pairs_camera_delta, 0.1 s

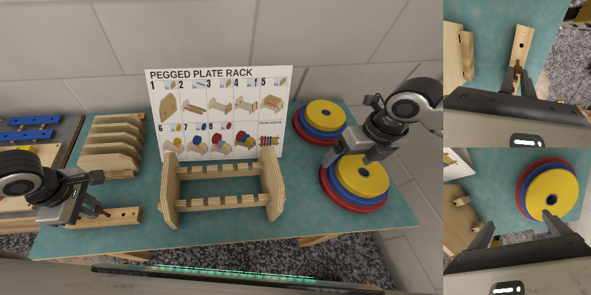R 324 36 502, 0 56 83, 100 -6 4, 100. L -323 156 491, 5 55 83, 8 83 -55, 16. Base. Head 4 56. Camera 594, 0 -56 -83

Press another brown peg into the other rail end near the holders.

R: position x=+0 y=+0 z=+0 | L: position x=+19 y=-19 z=-24 rotation rx=-0.3 ry=+0.1 rz=+0.0 grip=-16 | base forward=+0 left=+0 turn_left=+0.0 | head pan=+0.0 tilt=-0.1
